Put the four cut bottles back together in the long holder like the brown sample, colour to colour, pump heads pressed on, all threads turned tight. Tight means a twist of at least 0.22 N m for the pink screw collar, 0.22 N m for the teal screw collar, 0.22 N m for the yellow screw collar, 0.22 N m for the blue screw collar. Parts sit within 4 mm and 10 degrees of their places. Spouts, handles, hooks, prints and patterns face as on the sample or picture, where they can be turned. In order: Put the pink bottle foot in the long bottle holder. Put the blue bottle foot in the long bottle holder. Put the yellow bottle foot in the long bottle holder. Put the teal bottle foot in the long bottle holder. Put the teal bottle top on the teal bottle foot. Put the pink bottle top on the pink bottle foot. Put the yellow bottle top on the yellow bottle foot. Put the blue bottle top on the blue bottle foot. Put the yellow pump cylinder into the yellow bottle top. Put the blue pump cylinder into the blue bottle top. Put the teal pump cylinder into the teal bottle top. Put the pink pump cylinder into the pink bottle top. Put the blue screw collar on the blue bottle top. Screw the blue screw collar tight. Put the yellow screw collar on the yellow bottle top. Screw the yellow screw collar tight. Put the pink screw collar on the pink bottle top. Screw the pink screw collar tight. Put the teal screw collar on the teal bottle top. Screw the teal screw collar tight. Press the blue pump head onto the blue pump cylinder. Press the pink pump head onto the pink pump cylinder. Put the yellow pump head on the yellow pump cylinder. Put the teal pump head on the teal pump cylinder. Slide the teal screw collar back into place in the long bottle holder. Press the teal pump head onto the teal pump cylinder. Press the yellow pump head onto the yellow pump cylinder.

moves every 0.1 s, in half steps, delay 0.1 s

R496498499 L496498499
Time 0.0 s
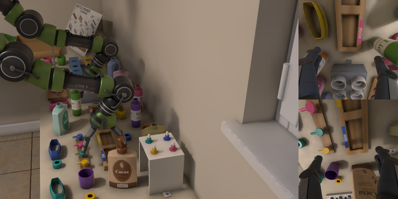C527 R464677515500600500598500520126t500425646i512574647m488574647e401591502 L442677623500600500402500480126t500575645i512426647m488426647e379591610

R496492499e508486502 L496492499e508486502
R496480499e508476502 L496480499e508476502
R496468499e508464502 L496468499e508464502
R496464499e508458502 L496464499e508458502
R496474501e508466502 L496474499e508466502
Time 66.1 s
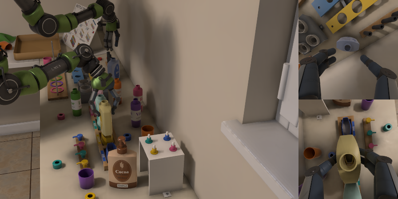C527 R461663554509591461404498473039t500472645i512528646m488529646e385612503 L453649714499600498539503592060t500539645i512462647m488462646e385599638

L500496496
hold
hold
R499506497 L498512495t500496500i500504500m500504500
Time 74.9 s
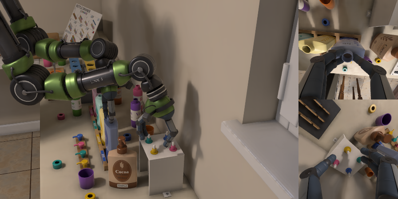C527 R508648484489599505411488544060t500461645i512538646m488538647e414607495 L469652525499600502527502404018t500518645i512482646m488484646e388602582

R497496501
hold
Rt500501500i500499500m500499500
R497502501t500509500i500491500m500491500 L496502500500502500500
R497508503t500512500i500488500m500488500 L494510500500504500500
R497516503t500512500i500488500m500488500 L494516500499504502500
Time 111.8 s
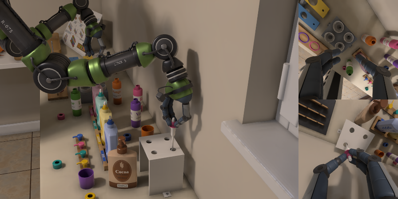C527 R523630490492599508429488569003t500489645i512510646m488507646e432597497 L438638651500600500583500444037t500527645i512474646m488474646e360612611

R460404555499488502500
R443434583500484500500
R429462603500480500500
R423478612500478500500
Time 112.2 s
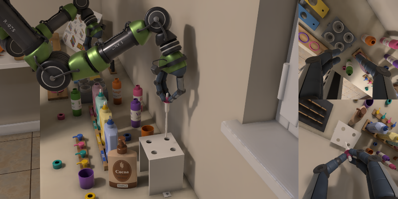C527 R516616502491599507423489563003t500489645i512510646m488508646e430599502 L439638651500600500583500444037t500527645i512474646m488474646e360612611

R422486616501478503500
R422492616501478503500
R422494614501478503500
R423494612502478501500
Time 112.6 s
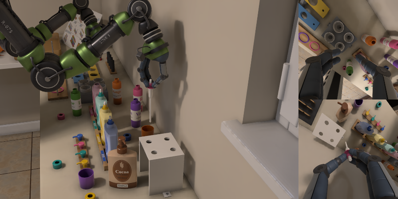C527 R502614522490599506415488552003t500489645i512510646m488508646e422602508 L438638651500600500583500444037t500527645i512474646m488474646e360612611

R423492612502480501500
R422492614502480501500
R422492614500478500500
R422492614500478500500
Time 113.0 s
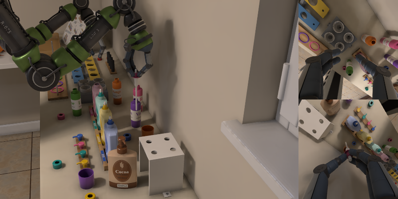C527 R489613542489599505409488541002t500489645i512510646m488507646e415604514 L438638651500600500583500444037t500527645i512474646m488474646e360612611

R423492612500478500500
R423494612501478503500
R423492612502480501500
R423492612502480501500
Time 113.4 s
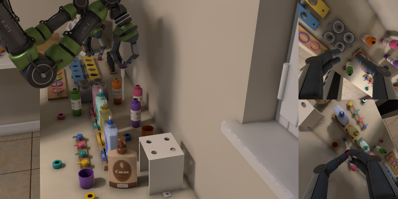C527 R477612561489599503405488529002t500489645i512510646m488507646e411605521 L438638651500600500583500444037t500527645i512474646m488474646e360612611

R423492612502478501500
R423492612502478501500
R423492612502478501500
R422492614502480501500
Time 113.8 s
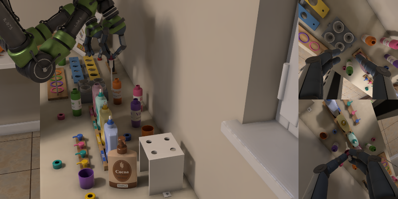C527 R465611579489599502402489518002t500489645i512510646m488507646e408604526 L438638651500600500583500444037t500527645i512474646m488474646e360612611

R423494612500478500500
R423496612500478500500
R429506603500480500500
R437516594502482501500
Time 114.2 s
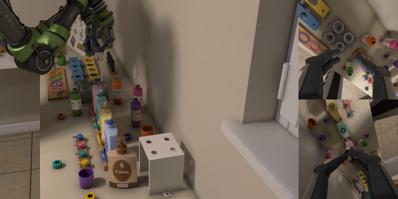C527 R452611598489599500401489505002t500489644i512510646m488507646e405601536 L438638651500600500583500444037t500527645i512474646m488474646e360612611

R457534567
R476544540502494501500
R492536516502498501500
hold
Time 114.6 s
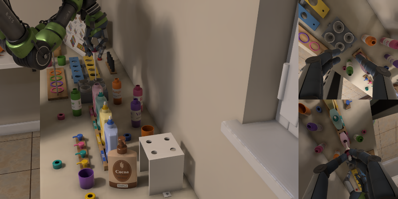C527 R445617610488599499401488499002t500489644i512510646m488507646e401599541 L438638651500600500583500444037t500527645i512474646m488474646e360612611

hold
hold
hold
R499508491
R502518488
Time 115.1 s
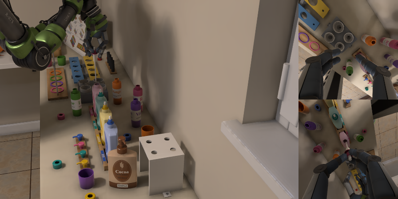C527 R445618610488599500401488499002t500489644i512510646m488507646e401600540 L438638651500600500583500444037t500527645i512474646m488474646e360612611

R502534488501500498500
R501548492
R498566495501500496500
R497580497i500492497
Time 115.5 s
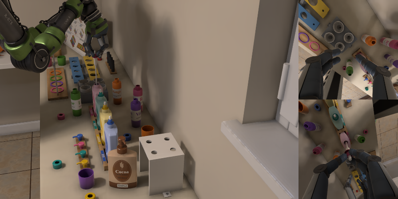C527 R446624609489599500401489498002t500489644i512510646m488507646e400602537 L438638651500600500583500444037t500527645i512474646m488474646e360612611

R499588497
R499592497
R499584497
R497574497
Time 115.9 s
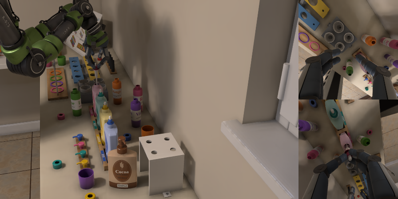C527 R446639609490599500401490498002t500489645i512510646m488507646e398604533 L438638651500600500583500444037t500527645i512474646m488474646e360612611

R497558497
R499544497
R499534497
R499526497
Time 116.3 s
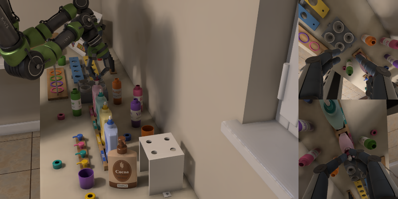C527 R446649609490599500401490498002t500489645i512510646m488507646e397605531 L438638651500600500583500444037t500527645i512474646m488474646e360612611

R499516497
hold
hold
hold
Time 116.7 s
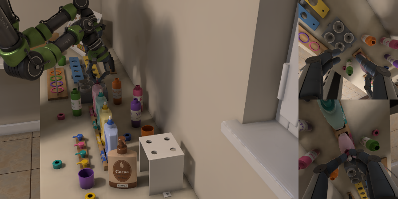C527 R446653609490599500401490498002t500489644i512510646m488507646e397605531 L438638651500600500583500444037t500527645i512474646m488474646e360612611

hold
hold
hold
R498498495
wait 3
R499502497
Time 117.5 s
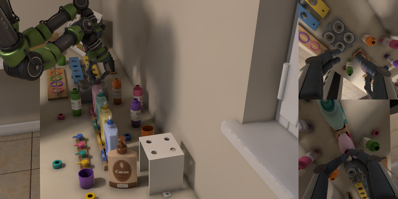C527 R446652609490599500401490498002t500489644i512510647m488507646e397605531 L438638651500600500583500444037t500527645i512474646m488474646e360612611

R498504499
R497506501
R497506501
R497506501
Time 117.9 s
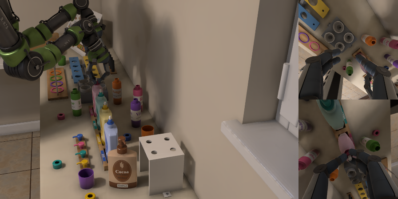C527 R446654609490599500401490498002t500489644i512510647m488507646e397605531 L438638651500600500583500444037t500527645i512474646m488474646e360612611

R498506499
R498504499
hold
R499504497
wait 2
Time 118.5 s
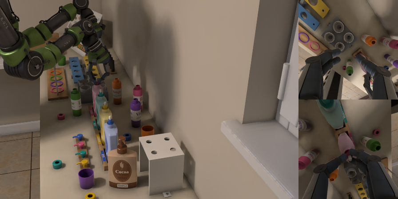C527 R446654610490599500401490498002t500489644i512510646m488507646e397605531 L438638651500600500583500444037t500527645i512474646m488474646e360612611

hold
Rt500504499i500495498m500498499 Lt500507500i500493500m500493500
Rt500501500i500499500m500499500 Lt500508500m500492500
Rt500499500i500501500m500501500 Li500494500m500494500
Rt500497500i500503500m500503500
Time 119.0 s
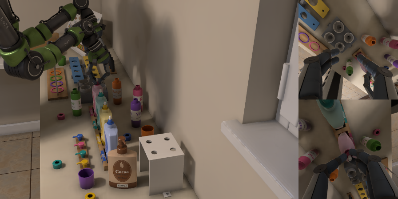C527 R446654610490599500401490498003t500489645i512510647m488507646e397605531 L438638651500600500583500444048t500533646i512468646m488468646e360612611

Rt500496500i500504500m500504500
Rt500493500i500507500m500510500
Rt500491501i500510500m500514501
Rt500494501i500511500
